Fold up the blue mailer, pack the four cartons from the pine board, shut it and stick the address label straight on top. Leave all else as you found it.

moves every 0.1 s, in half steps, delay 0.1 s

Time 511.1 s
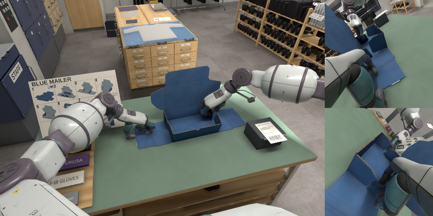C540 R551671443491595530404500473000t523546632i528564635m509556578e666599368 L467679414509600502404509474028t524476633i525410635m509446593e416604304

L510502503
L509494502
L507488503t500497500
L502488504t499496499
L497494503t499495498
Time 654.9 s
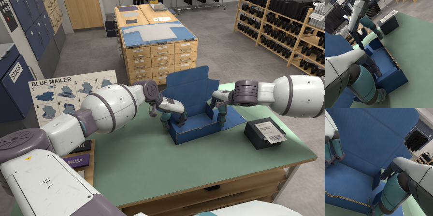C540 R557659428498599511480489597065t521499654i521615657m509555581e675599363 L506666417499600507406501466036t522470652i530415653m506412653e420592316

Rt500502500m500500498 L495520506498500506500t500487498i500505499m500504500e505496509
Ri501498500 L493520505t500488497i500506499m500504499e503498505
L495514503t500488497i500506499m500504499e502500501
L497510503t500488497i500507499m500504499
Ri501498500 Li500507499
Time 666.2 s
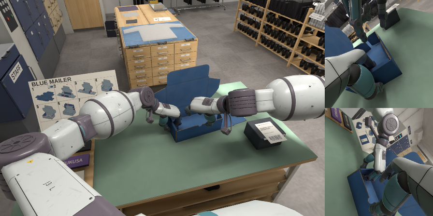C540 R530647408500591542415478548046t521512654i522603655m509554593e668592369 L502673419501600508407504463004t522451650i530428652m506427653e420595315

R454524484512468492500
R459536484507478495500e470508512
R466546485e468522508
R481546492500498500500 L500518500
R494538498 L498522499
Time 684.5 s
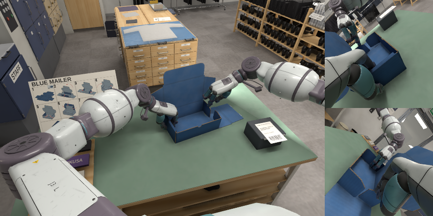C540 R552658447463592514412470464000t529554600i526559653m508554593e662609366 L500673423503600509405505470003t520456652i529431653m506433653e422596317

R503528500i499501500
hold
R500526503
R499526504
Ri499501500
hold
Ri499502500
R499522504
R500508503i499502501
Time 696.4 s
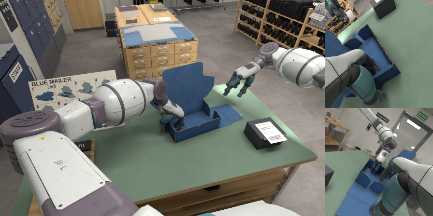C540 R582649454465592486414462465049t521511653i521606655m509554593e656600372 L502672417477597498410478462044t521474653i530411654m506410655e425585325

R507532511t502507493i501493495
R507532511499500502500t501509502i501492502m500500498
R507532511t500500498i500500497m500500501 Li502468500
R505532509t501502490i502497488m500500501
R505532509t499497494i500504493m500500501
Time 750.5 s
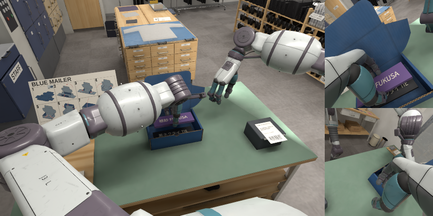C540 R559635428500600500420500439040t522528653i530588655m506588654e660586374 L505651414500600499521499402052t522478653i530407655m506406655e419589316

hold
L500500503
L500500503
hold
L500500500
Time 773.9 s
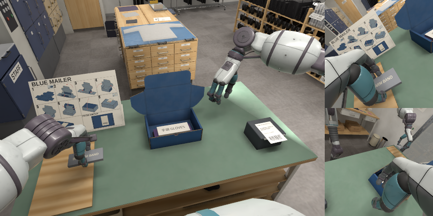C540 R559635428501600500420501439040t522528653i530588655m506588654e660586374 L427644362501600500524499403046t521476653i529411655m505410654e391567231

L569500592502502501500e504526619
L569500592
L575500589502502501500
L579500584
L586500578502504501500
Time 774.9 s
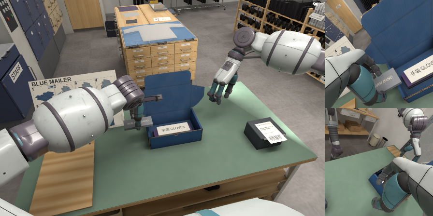C540 R559635428501600500420500439040t522528653i530588655m506588654e660586374 L471644404500600500521500402046t521476653i529411655m505410654e401581290

L613504529e550518587
L611512528e555520585
L601526528
L585544522
L551536510
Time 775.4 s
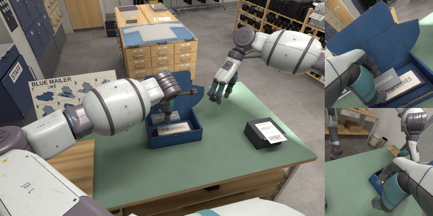C540 R559635428500600500420500439040t522528653i530588655m506588654e660586374 L499646413500600500521500402046t521476653i529411655m505410654e415587312

hold
hold
hold
L500500500
hold
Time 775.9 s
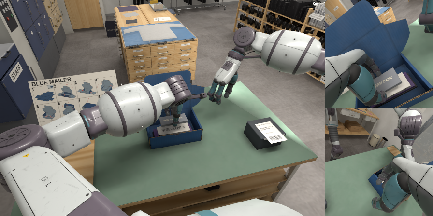C540 R559635428500600500420500439040t522528653i530588655m506588654e660586374 L505651414500600500521500402046t521476653i529411655m505410654e419590317

hold
L500500503
hold
hold
hold
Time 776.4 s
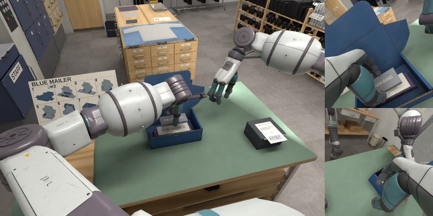C540 R559635428500600500420500439040t522528653i530588655m506588654e661586374 L506651414500600500521500402046t521476653i529411655m505410654e419590317

L501520498
L501538498
L500548500e504516498
L499542502
L500540500
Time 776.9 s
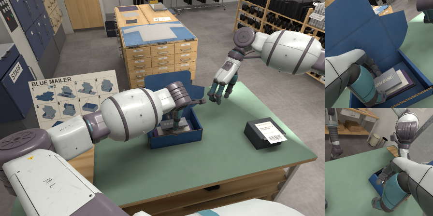C540 R559635428500600500420500439040t522528653i530588655m506588654e661586374 L506659415500600500521500402046t521476653i529411655m505410654e420593317

L501536498t501480496i500513497m501505499
L500520500t500493499i500504499m500502499
Lt500501500i500499500m500499500
hold
hold
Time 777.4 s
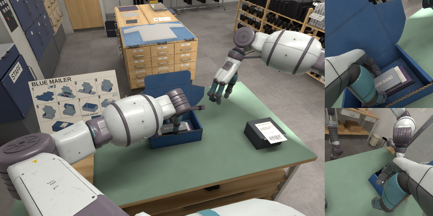C540 R559635428500600500420500439040t522528653i530588655m506588654e660586374 L506664414500600500521500402050t521479653i530409655m505408654e421596316

Lt501500500i500499500m500499500
Lt500502500i500497500m500497500
Lt500506500i500492500m500492500
Lt500508500i500490500m500491500
Lt500505500i500493500m500494500
hold
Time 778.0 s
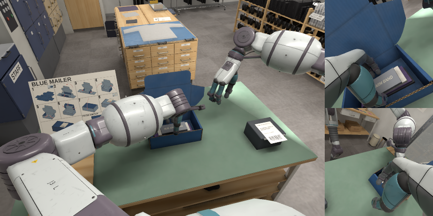C540 R559635428500600500420500439040t522528653i530588655m506588654e660586374 L506664414500600500521500402065t521485653i530400655m505400654e421596316

hold
Li500501500
hold
hold
hold
Lt500499500
hold
L498500499
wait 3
R485482506503486503500 L501486498t500497500i500503500m500503500
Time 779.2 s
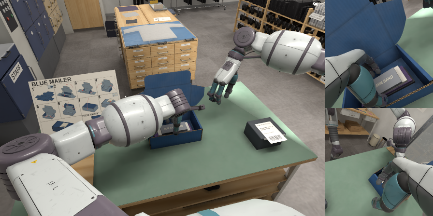C540 R559635428500600500420500439040t522528653i530588655m506588654e660586374 L506664414500600500521500402066t521485653i530399655m505399654e421596316

R469466513505474507500 L501474498t500493500i500507500m500507500
R458456520507468508500 L499468502t500490500i500510500m500510500
R458462523505468507500 L497472500t500499500i500501500m500502501e496480505
R457466527505468507500 L499470502t500496499i500503499m501500500
R459470531505468507500 L500470500t500501500i500502500m500501500
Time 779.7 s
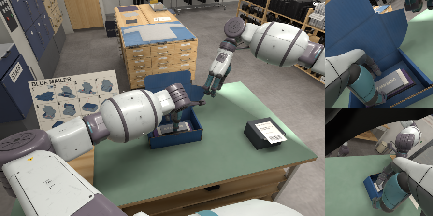C540 R551626432494600503437499422040t522528653i530588655m506588654e650584379 L505657414500600500521500402052t521478653i530406655m505406655e420593316

R460472534507468508500e424474521 L497468500t500496500i500505500m500505500
R460476537507468508500e421470518 L496470499500502500500t500496500i500504500
R460478540507468508500 L494470501500506500500m500504500
R463486539506470505500 L493474499500514500500i500502500m500501500
R476490527506480502500 L489472501502524501500t501493499i500505499m500502499
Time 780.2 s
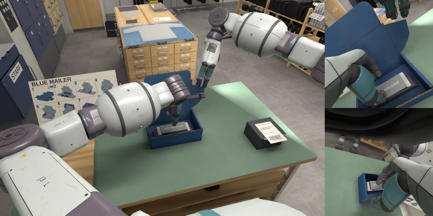C540 R540620442485599505463499407040t522528653i530588655m506588654e629578384 L505650414500600500518500402042t521474653i530411654m506411654e419589316

L487470500502534501500t500499500i500500501m500501500
L488470498503538500500t500497500i500502500m500502500
L488470498503538500500t500502501i500498501m500500501
L486474499503538500500i500499500e474474471
L480476499503540500500m500499500e476472473
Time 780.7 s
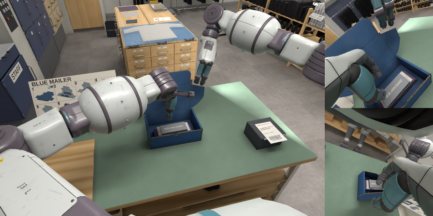C540 R538619444484599506468500405040t522528653i530588655m506588654e621576385 L502642414498600503486502401038t522471653i530413655m506412655e413584310

L477480500503540500500e479476472
L477478500503538500500
L477478500503538500500
L478482498503538500500
L476482498503540500500
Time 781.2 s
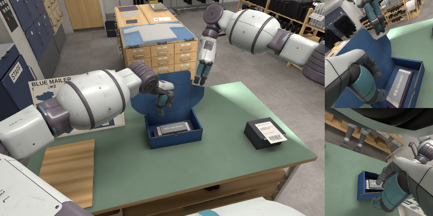C540 R538619444484599506468501405040t522528653i530588655m506588654e622576385 L496636414499600506453505412040t522472653i530412655m506412655e408578303

L474482500502540501500
L473484501502538501500
L474484500503538500500
L473484499503538500500
L474484500502538501500
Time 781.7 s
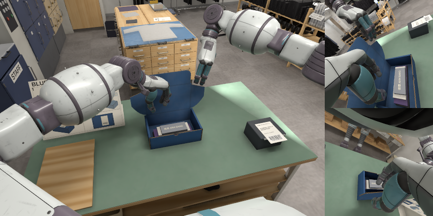C540 R538619444484599506468501405040t522528653i530588655m506588654e622576385 L490632414500600510425507435040t522472653i530412655m506412655e405576300

L473486501502538501500e504498508
L475486503502538501500
L473486504502538501500
L473486504500540503500
L474486507500540503500
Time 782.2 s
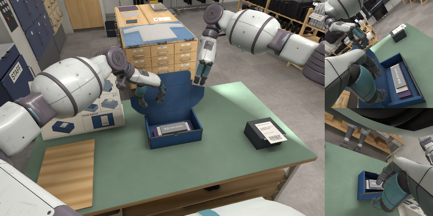C540 R538619444484599506468501405040t522528653i530588655m506588654e622576385 L483628414503599512407507465040t522472653i530412655m506412655e406577301

L475488508502538501500
L474488510502538501500
L474490510500538503500e522494536
L474488513502538504500e524490540
L476490514502538504500e526492541
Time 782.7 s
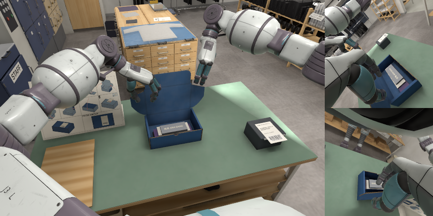C540 R538619444484599506468501405040t522528653i530588655m506588654e622576385 L476624417506599513400507500040t522472653i530412655m506412655e410578308

L476492514502538504500e529494544
L476490517502540504500e533490545
L475490518502540504500
L476494517500538503500
L479494519501538506500
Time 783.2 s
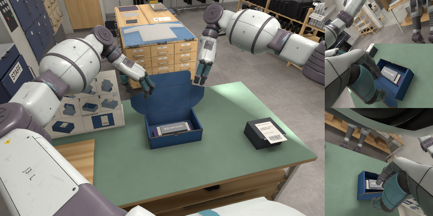C540 R538619444484599506468501405040t522528653i530588655m506588654e622575385 L470621421510598514407505535040t522472653i530412655m506412655e418577318

L478494521501538506500
L480494522502538504500
L478494521502538504500
L480494522502538507500e548474549
L481494521502536507500e547472543
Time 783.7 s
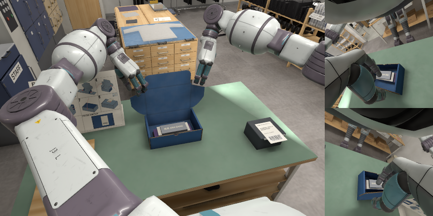C540 R538619444484599506468501405040t522528653i530588655m506588654e622576385 L464619426514598513424502565040t522472653i530412655m506412655e429574331

L487496513501522506500
hold
hold
hold
L499498502
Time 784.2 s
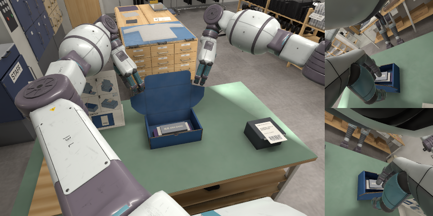C540 R538619444484599506468501405040t522528653i530588655m506588654e622576385 L462619428513598512434500575040t522472653i530412655m506412655e435571337

L500500500500500500500
R500516500 L502514501
R497540500 L504540501
R493560499 L506560502
R492566501e495528496 L507566503
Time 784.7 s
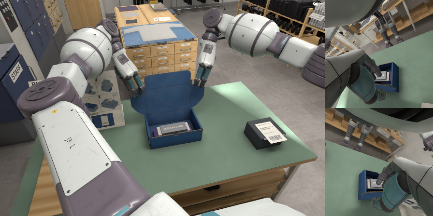C540 R538624444484599506468500405040t522528653i530588655m506588654e621578385 L463624428513598512434500575040t522472653i530412655m506412655e436572337

R494548495t500503500i500497500m500497500e503520497 L507550498t500496500i500504500m500504500
R497522485t500505500i500495500m500496500e513512497 L509522486t500494500i500506500m500505500
R498502477500506500500i500495500m500496500e527508496 L511500480502494501500m500505500
R496494473500518500500t500504500i500495500m500496500 L515494479500484500500t500495500i500506500m500505500
R493498477499526502500t500504500i500495500m500496500 L515500481500474500500t500496500i500506500m500505500e462504467
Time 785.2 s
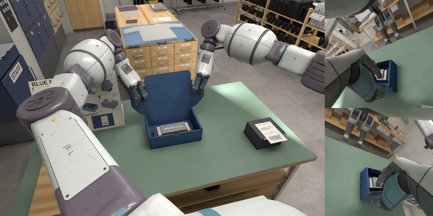C540 R536632441484599506465501406031t522532653i530583655m506584654e623582384 L465632426512599512431499573030t522467653i530418655m506417655e434578334

R493498484499530502500i500495500m500496500 L514500489501468498500t500496500i500506500m500505500
R493502489499534502500t500504500i500495500m500496500 L512500492501466498500t500501500i500506500m500505500
R493500489499534502500t500504500i500495500m500496500 L509500492500466497500i500506500m500505500
R493498489502532501500t500499500i500495500m500496500 L511500493500468497500i500506500m500501500
R493498489502530501500i500495500m500500501e540502491 L511500493500470497500i500506500m500499500
